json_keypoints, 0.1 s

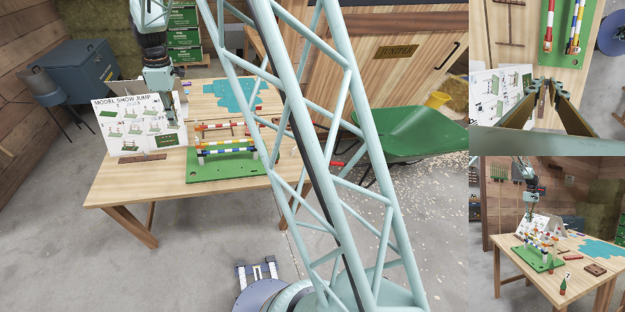R 713 511 255, 0 2 -100, -99 -13 0, 13. Base. Camera 58 213 754, 66 3 -75, 4 -100 0
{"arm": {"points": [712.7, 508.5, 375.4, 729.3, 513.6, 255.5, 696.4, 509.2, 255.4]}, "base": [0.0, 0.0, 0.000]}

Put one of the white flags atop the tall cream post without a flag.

{"arm": {"points": [727.3, 454.9, 395.7, 741.1, 457.8, 275.7, 714.0, 453.4, 275.7]}}
